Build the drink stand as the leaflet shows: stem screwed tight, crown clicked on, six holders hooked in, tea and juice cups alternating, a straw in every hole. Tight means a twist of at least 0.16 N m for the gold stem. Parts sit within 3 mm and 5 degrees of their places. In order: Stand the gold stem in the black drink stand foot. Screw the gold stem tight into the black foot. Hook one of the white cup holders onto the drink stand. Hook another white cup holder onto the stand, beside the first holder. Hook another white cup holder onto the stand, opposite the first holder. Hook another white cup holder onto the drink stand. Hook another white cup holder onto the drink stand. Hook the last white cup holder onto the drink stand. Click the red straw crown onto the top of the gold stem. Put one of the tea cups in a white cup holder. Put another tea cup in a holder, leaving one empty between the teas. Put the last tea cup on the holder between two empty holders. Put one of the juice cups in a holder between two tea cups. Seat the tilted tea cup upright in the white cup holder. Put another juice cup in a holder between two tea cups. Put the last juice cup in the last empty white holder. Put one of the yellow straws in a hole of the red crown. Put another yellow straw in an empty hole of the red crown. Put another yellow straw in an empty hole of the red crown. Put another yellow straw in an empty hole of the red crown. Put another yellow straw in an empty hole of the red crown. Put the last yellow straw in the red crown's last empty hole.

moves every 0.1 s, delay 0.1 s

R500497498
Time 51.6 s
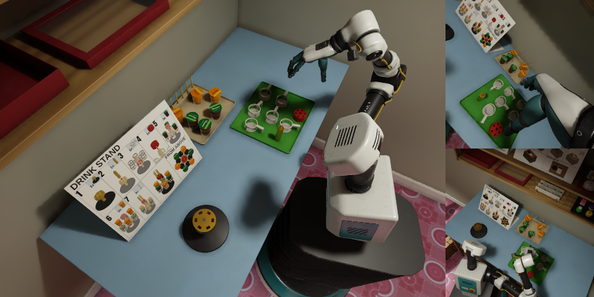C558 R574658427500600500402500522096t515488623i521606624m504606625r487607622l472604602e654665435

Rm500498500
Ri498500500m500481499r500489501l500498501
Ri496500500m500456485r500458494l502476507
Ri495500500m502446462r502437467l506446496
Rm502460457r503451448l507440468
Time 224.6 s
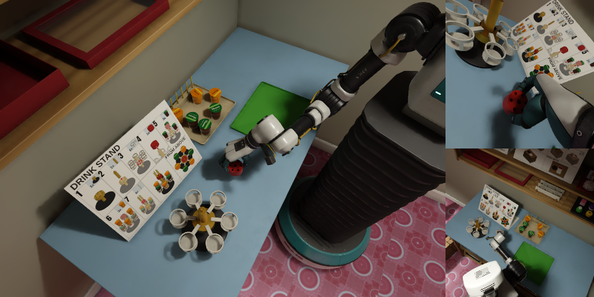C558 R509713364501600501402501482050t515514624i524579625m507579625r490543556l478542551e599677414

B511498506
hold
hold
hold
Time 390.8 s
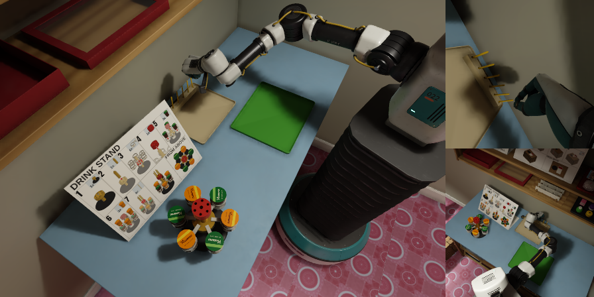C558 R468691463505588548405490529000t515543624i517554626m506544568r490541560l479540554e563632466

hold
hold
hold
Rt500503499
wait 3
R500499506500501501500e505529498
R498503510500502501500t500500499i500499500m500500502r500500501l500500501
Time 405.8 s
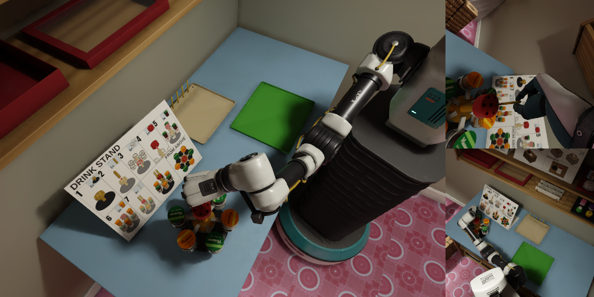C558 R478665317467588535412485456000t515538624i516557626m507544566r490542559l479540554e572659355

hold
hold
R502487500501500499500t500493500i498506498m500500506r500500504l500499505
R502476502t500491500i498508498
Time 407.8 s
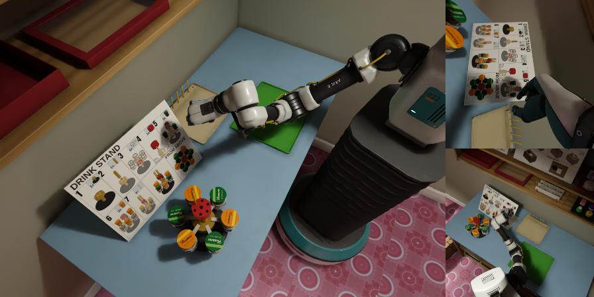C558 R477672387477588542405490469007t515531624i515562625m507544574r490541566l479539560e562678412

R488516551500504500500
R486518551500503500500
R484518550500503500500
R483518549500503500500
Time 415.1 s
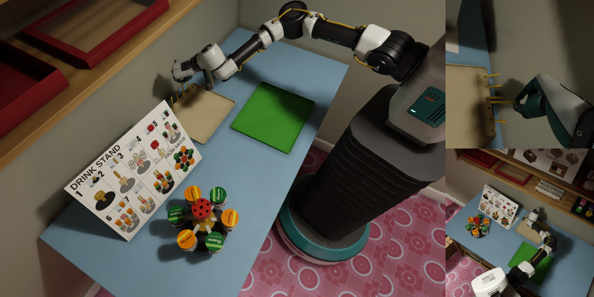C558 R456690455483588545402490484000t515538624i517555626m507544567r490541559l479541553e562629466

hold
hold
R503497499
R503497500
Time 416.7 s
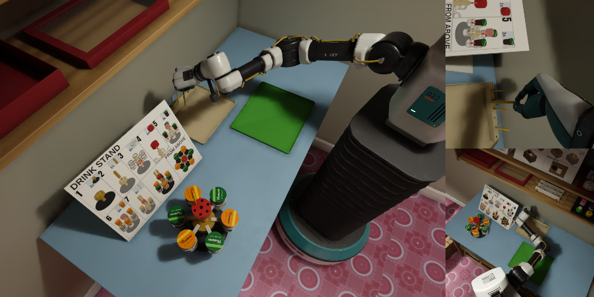C558 R461680432480586547403490478000t515538624i517555626m507544567r490541559l479541553e562654456

R518474448503490500500
R519475448502487500500
R519476448502485501500
R519477447502484501500
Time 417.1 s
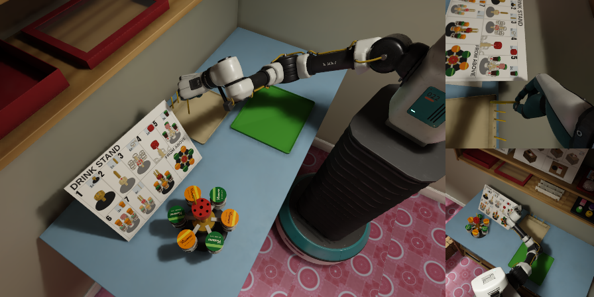C558 R467670411473584547408490463000t515538624i517555626m507544567r490541559l479541553e560664444

R518479446501483500500
R517483444501481500500
R516487444500480500500
R515492445500479500500
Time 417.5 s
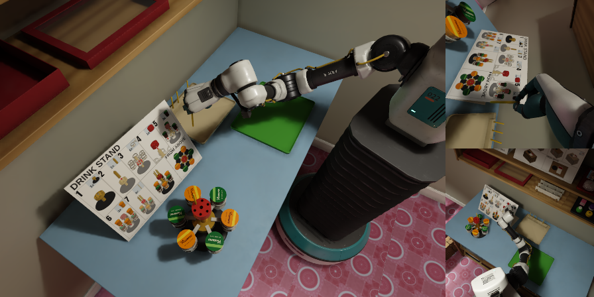C558 R474663389461583540419490442000t515538624i517555626m507544567r490541559l479541553e559672427

R514494447499479499500
R512496450499479499500
R511495452499479499500
R509495452498479498500
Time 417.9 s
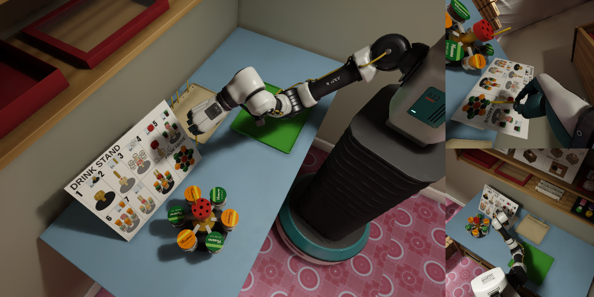C558 R478661367452584527439491421000t515538624i517555626m507544567r490541559l479541553e560676410

R508494453498479498500
R507492454498479498500
R507492455499479498500
R507491456499479498500
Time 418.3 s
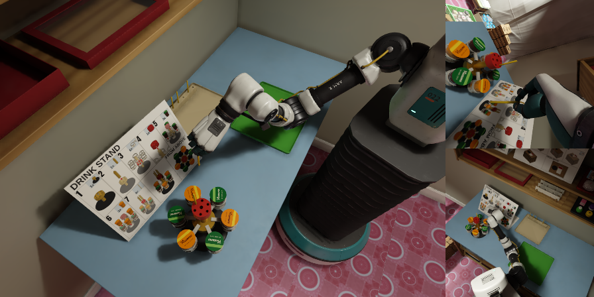C558 R480659348449585511464490407000t515538624i517555626m507544567r490541559l479541553e560674398

R506491456499479498500
R505490458499479498500
R505491461499479497500
R505493468499482498500
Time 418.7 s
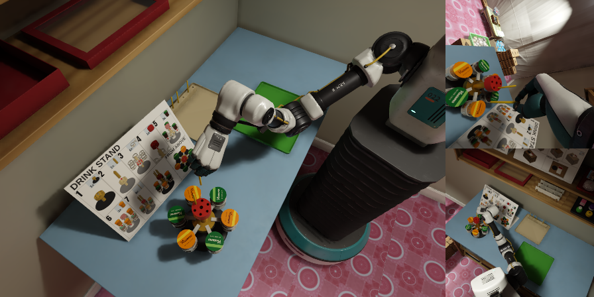C558 R482656330451587496492491401000t515538624i517555626m507544567r490541559l479541553e558668386

R504495475500485499500
R503500483500489499500
R502503491500493499500
R502503497500497500500
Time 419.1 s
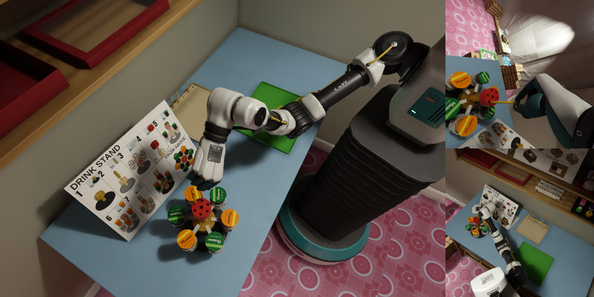C558 R483656321455588487511491401000t515538624i517555626m507544567r490541559l479541553e556661380

hold
R502498500
R502498500499500500500
hold
hold
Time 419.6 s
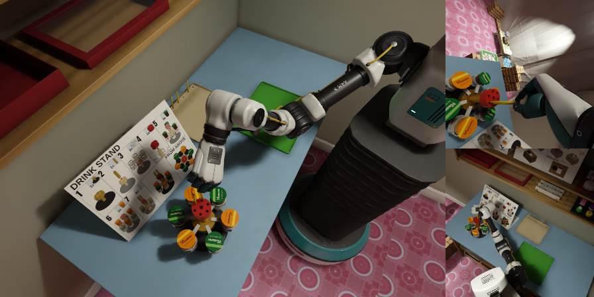C558 R483657320455588485513490401000t515538624i517555626m507544567r490541559l479541553e556661380

hold
hold
hold
R501499501
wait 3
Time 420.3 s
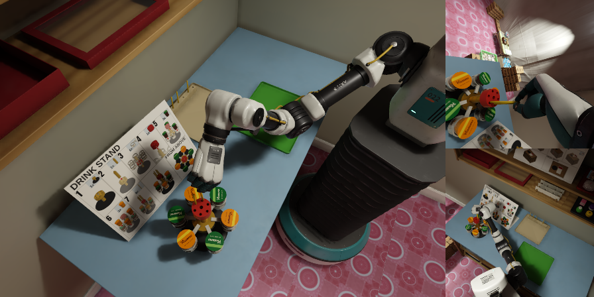C558 R483657320455588485513490401000t515538624i517555626m507544567r490541559l479541553e556662381

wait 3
R502498499501500502500
R504498497503500505500
R505499496504500505500
R504502497
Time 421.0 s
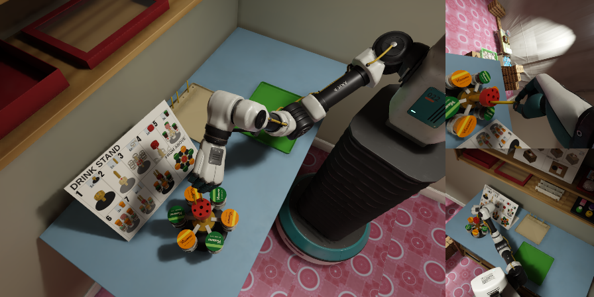C558 R483657320451586487513493401000t515538624i517555626m507544567r490541559l479541553e557662379

R502504500501500501500
R501505501
R501504501
R502504500
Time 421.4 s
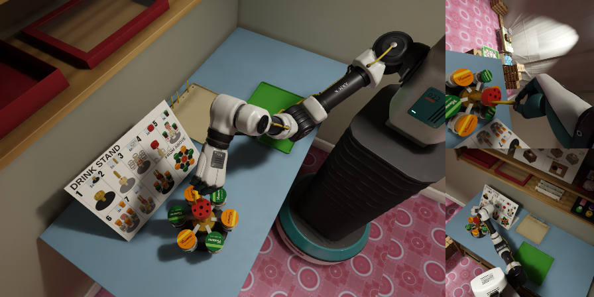C558 R484659320450586488513494401000t515538624i517555626m507544567r490541559l479541553e558663379

R503504501
R503503501
R503503502
R503504502
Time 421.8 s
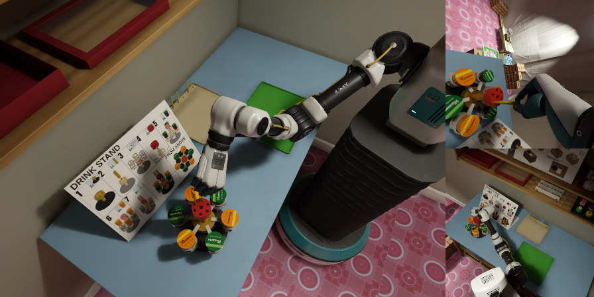C558 R484661320450586488513494401000t515538624i517555626m507544567r490541559l479541553e559665379

R503504502
R503503501
R503503500
R502503500
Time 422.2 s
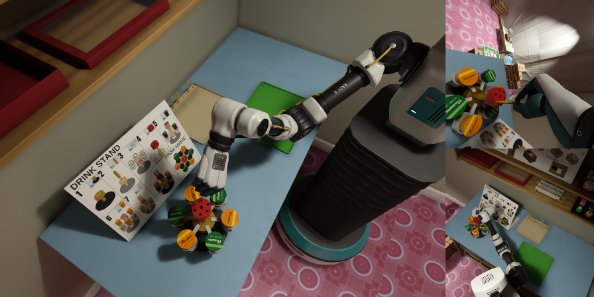C558 R485664321450586488513494401000t515538624i517555626m507544567r490541559l479541553e559667381

R502502500
hold
R501499500
R500499499
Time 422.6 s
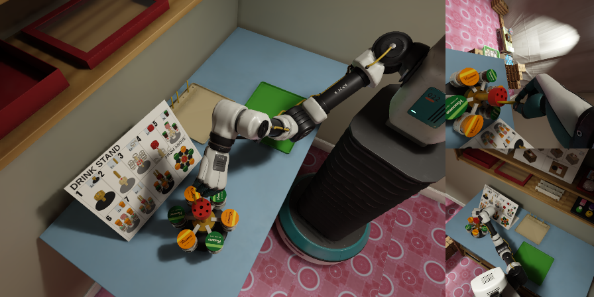C558 R485665321450586488513494401000t515538624i517555626m507544567r490541559l479541553e560667381

R499499498
R499499497
hold
R501499499
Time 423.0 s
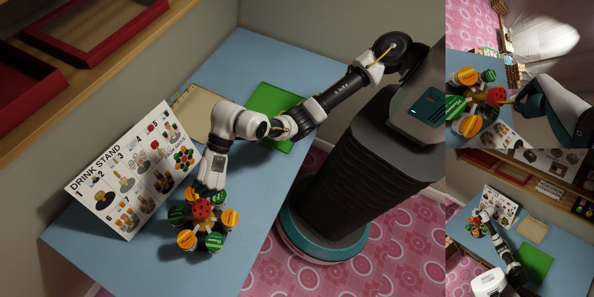C558 R484665320450586488513494401000t515538624i517555626m507544567r490541559l479541553e560667380

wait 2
Rt500499500i500501500l501500500
hold
Ri500501500
Rt501499500
Ri499501500
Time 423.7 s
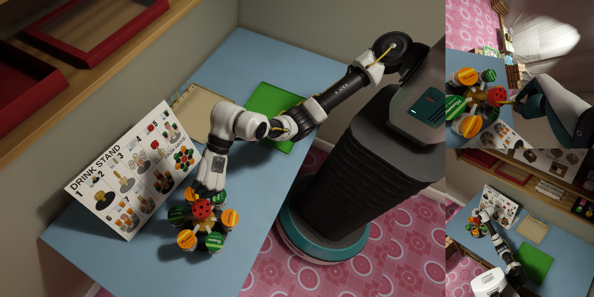C558 R484665320450586489513494401000t515537625i517556626m507544567r491541559l479541553e560667380

Ri499500500
Rt499500500
Ri500501500
hold
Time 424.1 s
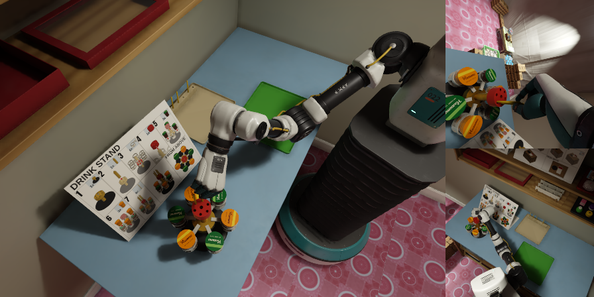C558 R484665320450586488513494401000t515536625i516556626m507544567r491541559l479541553e560667380

hold
R501487500499500500500t500495500i499505500m500500505r500499504l499499504
R501476501499501500500i499505500
R498468507498505499500t501496500
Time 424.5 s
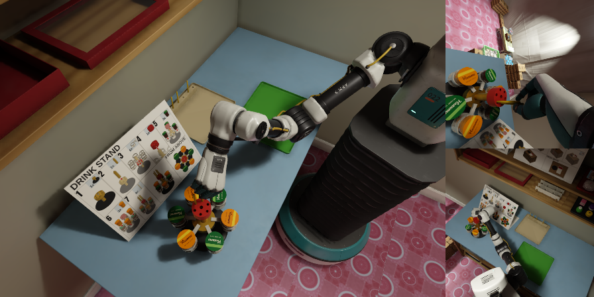C558 R484664320450586488513494401001t514535625i516558626m507544568r491541560l479541554e559666380

R496469513498510498500m499500502r499500502l500500502
R493476519498514497500m499500502r500500502
R492484521499517496500m500500502r500500502
R491491523499519496500r500500502l501500501
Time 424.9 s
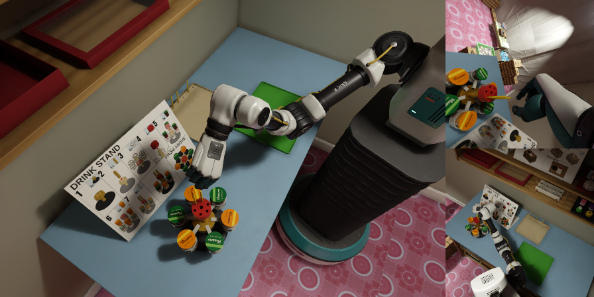C558 R482653324451587491502491400006t515532625i515562626m506544573r490540564l478540558e556662380

R491492523498519496500
R490493523498519497500l500499501
R490492523499518497500l500499501
R491492523499518497500
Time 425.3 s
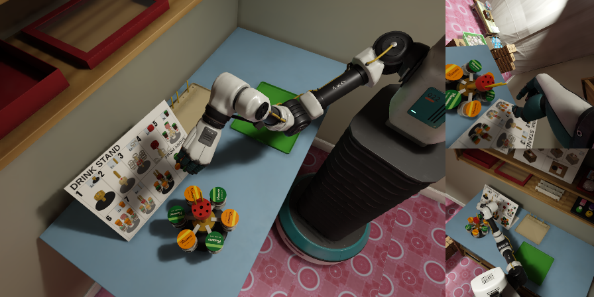C558 R477651334456590501476489404006t515531625i515562626m506544574r490540566l479540559e555661383

R491492523498518496500
R490493524498519496500
R490492524498518497500
R491492523498518497500
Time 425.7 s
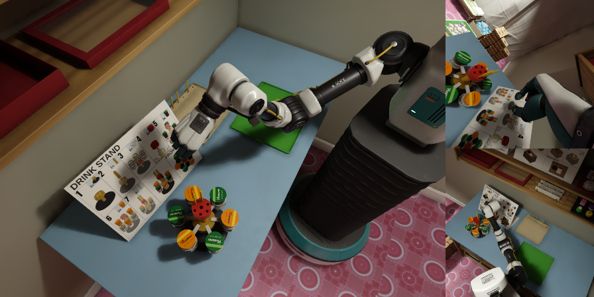C558 R473648344462592510452489413006t515531625i515562626m506544574r490540566l479539560e553659385

R491492523498518497500
R490493523498519497500
R490492524498518498500
R491493523497518498500
